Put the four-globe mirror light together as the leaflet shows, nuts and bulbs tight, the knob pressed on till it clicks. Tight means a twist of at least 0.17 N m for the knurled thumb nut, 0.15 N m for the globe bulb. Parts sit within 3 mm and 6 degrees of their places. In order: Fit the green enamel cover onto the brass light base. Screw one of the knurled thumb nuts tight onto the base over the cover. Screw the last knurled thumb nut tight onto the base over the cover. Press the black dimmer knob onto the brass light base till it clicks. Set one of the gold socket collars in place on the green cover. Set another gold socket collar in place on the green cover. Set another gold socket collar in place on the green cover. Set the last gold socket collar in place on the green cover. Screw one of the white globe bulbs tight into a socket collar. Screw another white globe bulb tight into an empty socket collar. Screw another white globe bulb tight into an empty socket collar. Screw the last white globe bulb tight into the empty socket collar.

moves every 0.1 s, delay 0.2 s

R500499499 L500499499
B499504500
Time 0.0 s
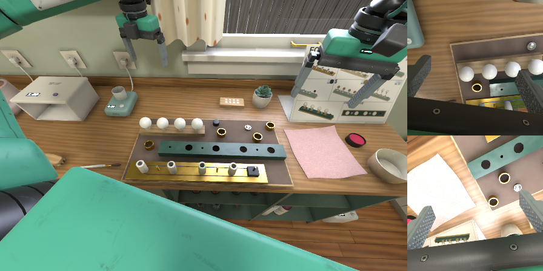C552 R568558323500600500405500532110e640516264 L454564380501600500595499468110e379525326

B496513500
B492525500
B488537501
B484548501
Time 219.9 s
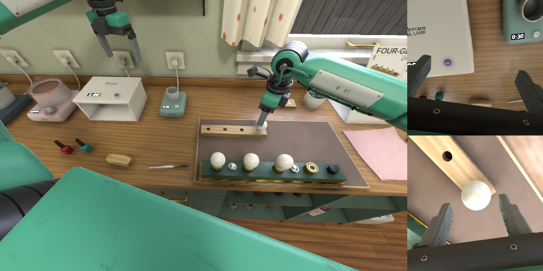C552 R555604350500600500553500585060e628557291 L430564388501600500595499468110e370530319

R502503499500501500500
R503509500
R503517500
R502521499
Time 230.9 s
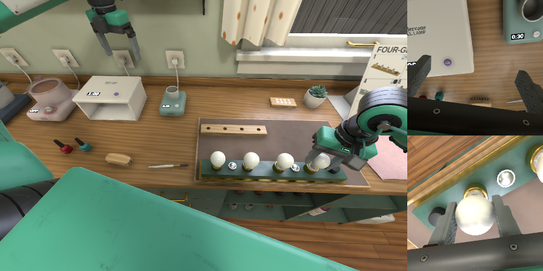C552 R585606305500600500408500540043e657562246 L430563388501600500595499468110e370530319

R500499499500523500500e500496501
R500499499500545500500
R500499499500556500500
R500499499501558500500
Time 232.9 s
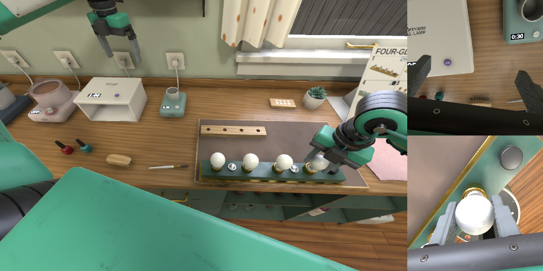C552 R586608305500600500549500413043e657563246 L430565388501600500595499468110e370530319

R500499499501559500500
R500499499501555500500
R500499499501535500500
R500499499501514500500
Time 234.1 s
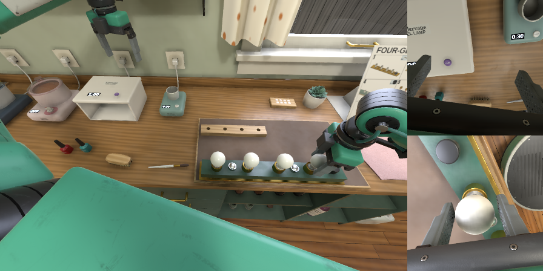C552 R586607305500600500467500406055e657563246 L430564388501600500595499468110e370530319

R500499499500453500500e500499500
R500499499500441500500
R500499498500438499500
R500500498500438499500
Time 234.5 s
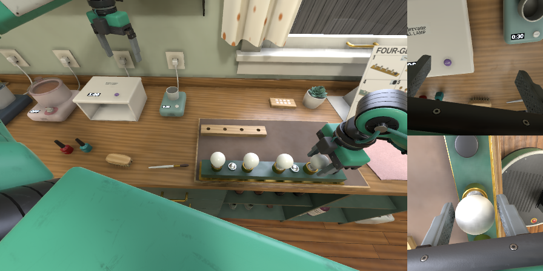C552 R585607306500600500522500402055e657563246 L430564388501600500595499468110e370530319

R500499499500438500500e499498502
R500499499499438500500
R500499499500438500500
R500499499500438500500
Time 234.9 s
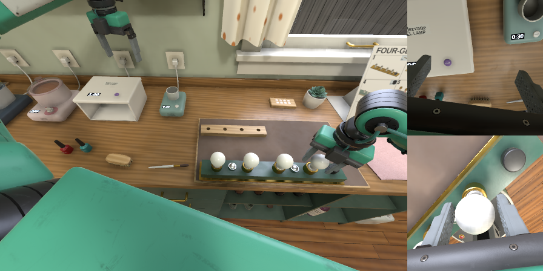C552 R585606305500600500594500466055e657562246 L430563388501600500595499468110e370530319

R501500499500438500500e500499500
R501500499500438499500
R500499499500438499500
R500499499500438500500
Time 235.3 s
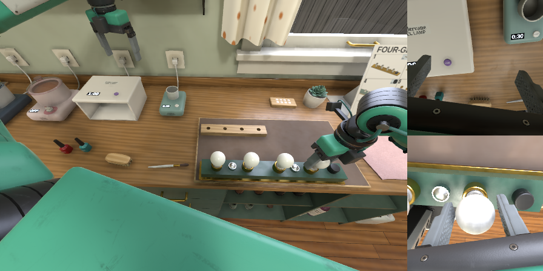C552 R586606305500600500591500542055e657562246 L430563388501600500595499468110e370530319

R500499499499438500500e500498501
R500500499499438500500
R500499499500438500500
R500499499500438500500
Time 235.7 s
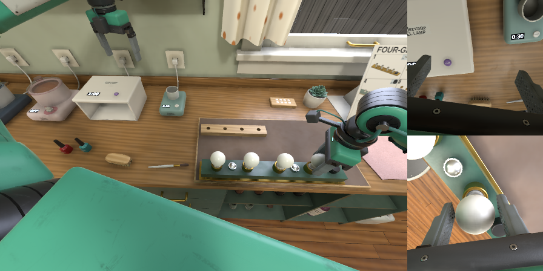C552 R585606305500600500513500599055e657562246 L430563388501600500595499468110e370530319

R500500499500438500500e500499500
R500500499500438500500
R501499499500441500500
R500500498499453499500
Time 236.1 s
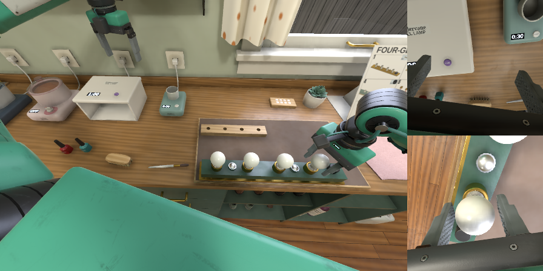C552 R585607306500600500439500579055e657562246 L430564388501600500595499468110e370530319

R500499499500468499483
R500499499500484500500
hold
hold
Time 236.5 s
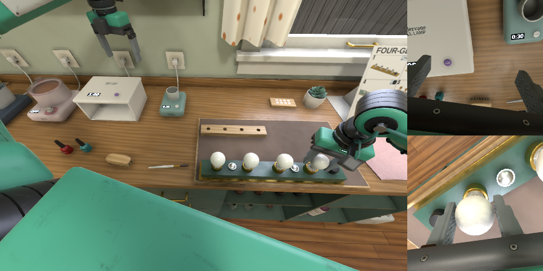C552 R585607305500600500408500540043e657563246 L430564388501600500595499468110e370530319

R500499499500504500500
R500499499500523500500
R500499499500545500500e501498500
R500499499501556500500
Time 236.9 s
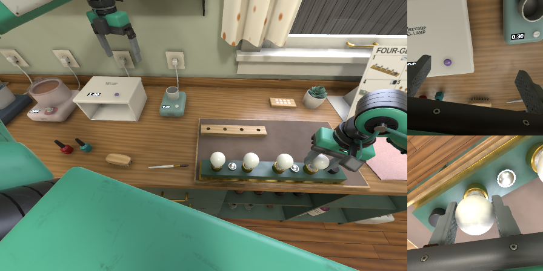C552 R585607305500600500414500551043e657563246 L430564388501600500595499468110e370530319

R500499499501558500500
R500499499501559501500
R500499499501559501500e500499500
R500499499501559500500
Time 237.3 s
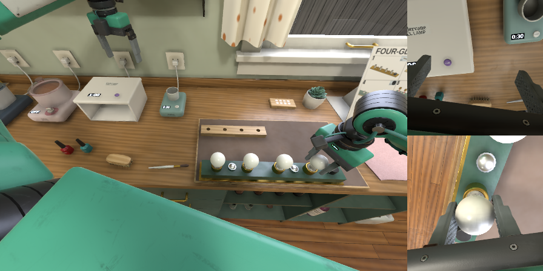C552 R585608305500600499479501598043e657564246 L430565388501600500595499468110e370530319

R500499499501558500500
R500499499501558500500
R500499499502559500500
R500499499502559500500e500498499
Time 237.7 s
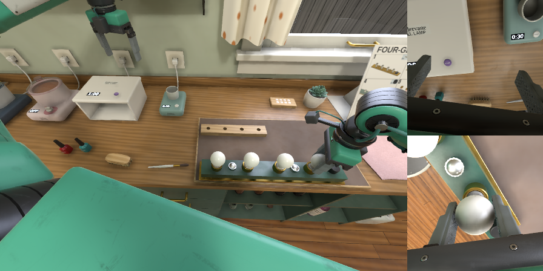C552 R585607305500600499567501574043e657563246 L430563388501600500595499468110e370530319

R500499499501558499500
R500499499501558499500
R500499498501559499500
R500499498500559499500e500499502
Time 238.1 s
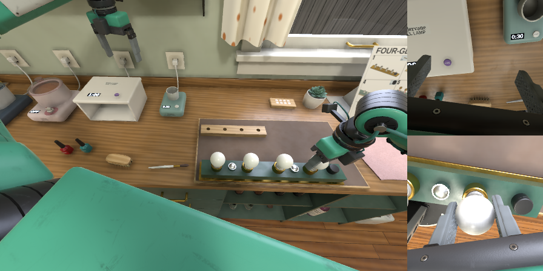C552 R585607306499600500600501510043e657563246 L430564388501600500595499468110e370530319

R500499498500559499500
R500499498500558500500
R500499498500558500500
R500499498500558500500
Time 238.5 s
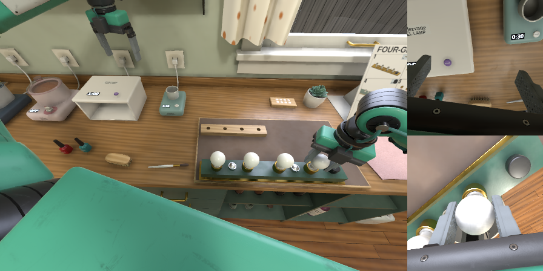C552 R585607305500600500573500432043e657562245 L430563388501600500595499468110e370530319

R500499499500559500500e500498501
R500499499500559500500
R500499499500555500500
R500499499500535500500
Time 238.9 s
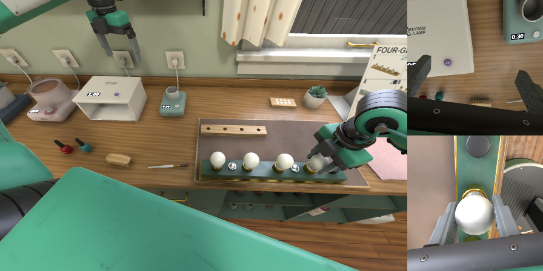C552 R586608305500600500498500400043e657563246 L430564388501600500595499468110e370530319

R500499499500514500500
hold
hold
R500499499500500500512
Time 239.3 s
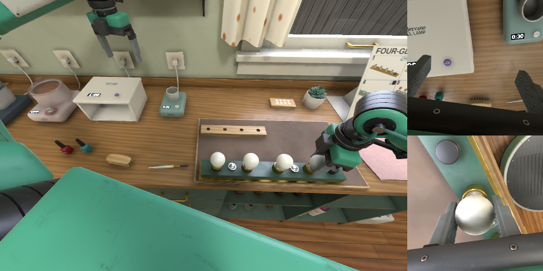C552 R586608305500600500467500406043e657564246 L430564388501600500595499468110e370530319

hold
hold
hold
R500500499501496500500
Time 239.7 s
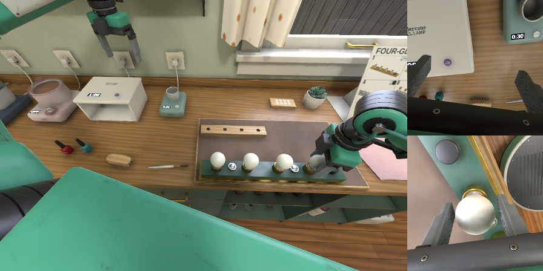C552 R586608305500600500467500406055e657564246 L430564388501600500595499468110e370530319

R500500499500475500500
R500499498500452500500e500499500
R500499499500441500500
R500499499500438500500
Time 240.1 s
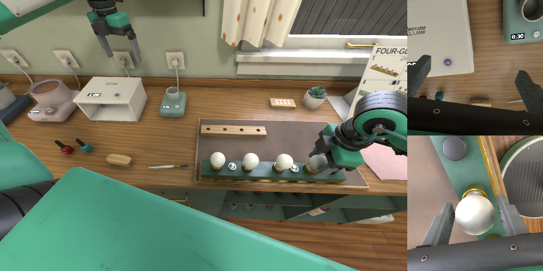C552 R585608305500600500501500400055e657564246 L430564388501600500595499468110e370530319

R500500499500438499500
R500499499500438499500e500497502
R500499499500438500500
R501499499499438500500
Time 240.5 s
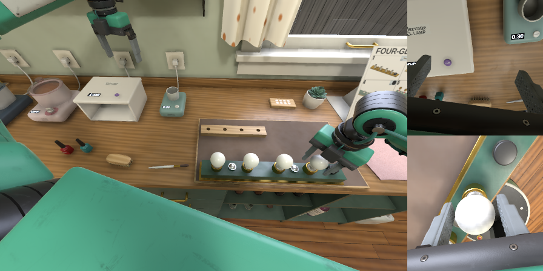C552 R585607306500600500584500447055e657563246 L430564388501600500595499468110e370529319

R501499498499438500500
R500500498500438500500e499499501
R500500499500438500500
R500499499500438500500
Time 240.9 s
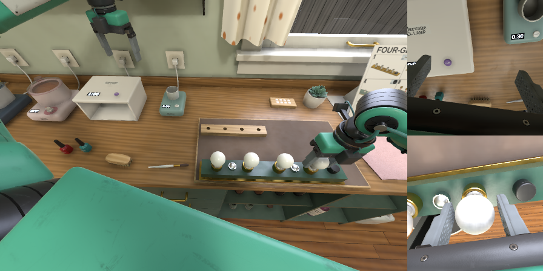C552 R585607305500600500598500522055e657562246 L430563388501600500595499468110e370530319

R500499499500438500500
R500499499500438500500e500499500
R500499499500438500500
R500499499500438500500
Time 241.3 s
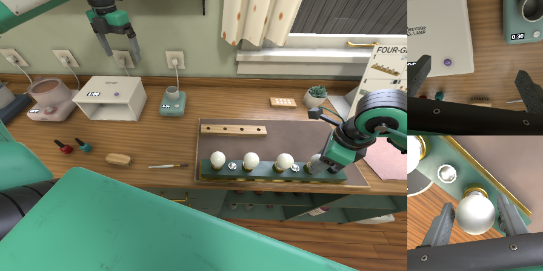C552 R585607305500600500534500594055e657563246 L430564388501600500595499468110e370530319

R500500499500438500500
R500500499500438499500e501498500
R500500499499438499500
R500499499499441499500
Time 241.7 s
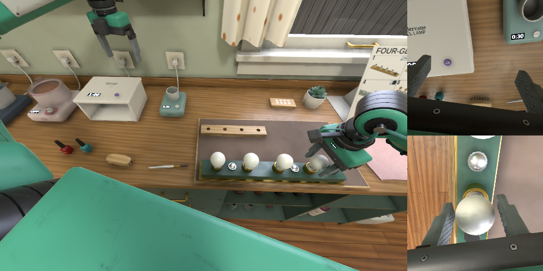C552 R585608305500600500458500591055e657563246 L430564388501600500595499468110e370530319

R500499499500453500500
R501499499500468500479
R501499498500484500500
hold
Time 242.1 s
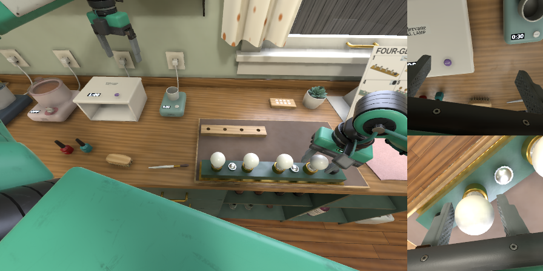C552 R585608305500600500410500544049e657563246 L430564388501600500595499468110e370530319

hold
R500499499500504500500
R500500499500523500500
R500500499500545500500e500498502
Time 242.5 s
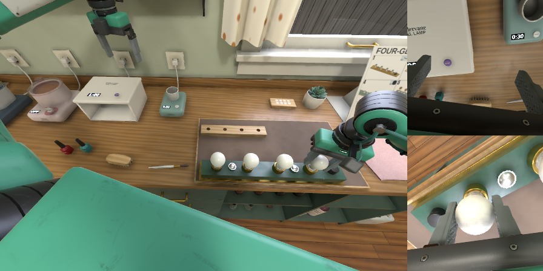C552 R585608305500600500409500541043e657563246 L430564388501600500595499468110e370530319

R500500499501557501500
R500500499501558501500
R500500499501558500500
R500500499501559500500
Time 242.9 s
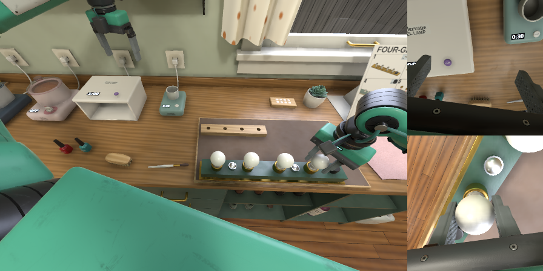C552 R586607305500600500459501591043e657562246 L430563388501600500595499468110e370530319

R500500499501559500500e500499500
R500500499501558500500
R500500499502558500500
R500500499502559500500
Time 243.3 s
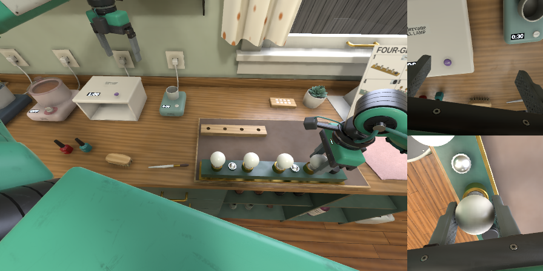C552 R585608305500600499541501591043e657563246 L430564388501600500595499468110e370530319

R500500499502559500500
R500500499501559499500e501498500
R500500499501559499500
R500500499501558499500
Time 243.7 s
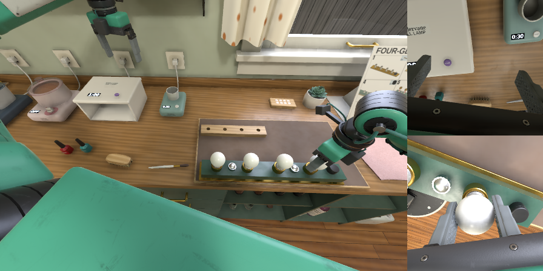C552 R585608305499600500595501530043e657563246 L430564388501600500595499468110e370530319

R500500499500558499500
R500500499500558499500
R500500499500559499500e501499501
R500500499500559500500 Le502501502
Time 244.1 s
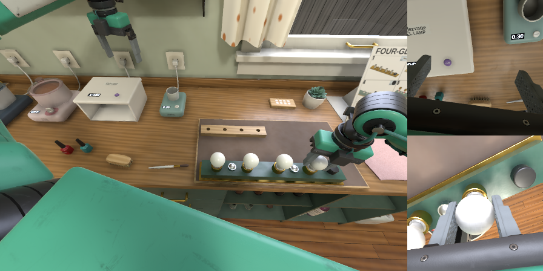C552 R585608306500600500586500449043e657564246 L430565388501600500595499468110e370530319

R500500499500559500500
R500500499500559500500
R500500499500559500500e501498500
R500500499500557500500
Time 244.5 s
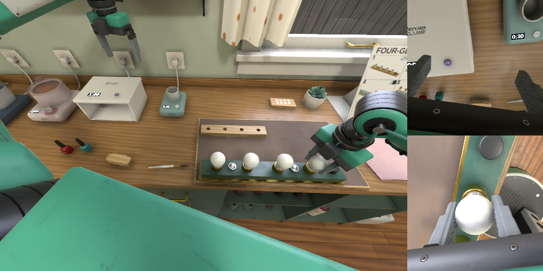C552 R585608305500600500521500402044e657564246 L430564388501600500595499468110e370530319

R501500499500538500500
R501500499500517500500
hold
hold
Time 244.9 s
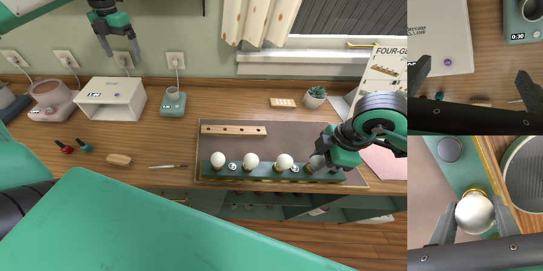C552 R585608305500600500469500405043e657563246 L430564388501600500595499468110e370530319

R500499499500502500512
hold
hold
hold
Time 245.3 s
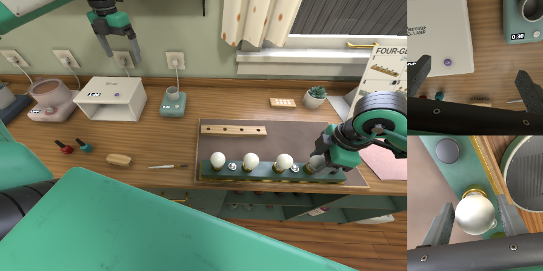C552 R585608306500600500468500405055e657563246 L430564388501600500595499468110e370530319

R500498498
R500491498500497500500
R500481499500494500500
R500469499501489500500
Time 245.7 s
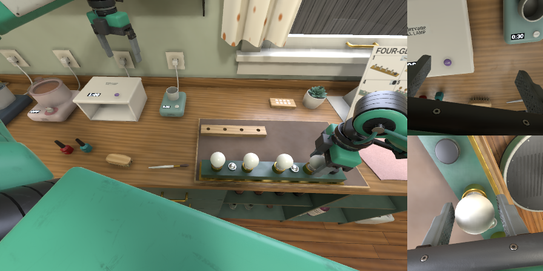C552 R585607305500600499469500405055e657563246 L430564388501600500595499468110e370530319

R500460498500485500500
R499457495500479500500
R498459490500473500500e499475502 Le502500502
R496464483500465500500e500473496
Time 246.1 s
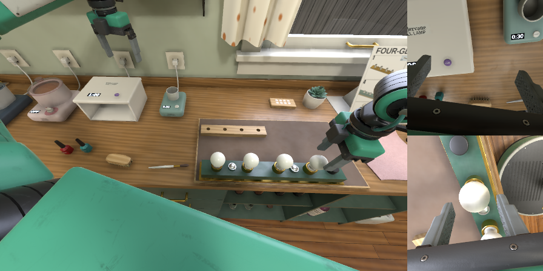C552 R585592305500600500490500401055e657557248 L430564388501600500595499468110e370530319

R494469479500461500500e501479494
R495477480500465500500e500491497
R497484484500474499500e500491497
R498492491499485500500e500492498
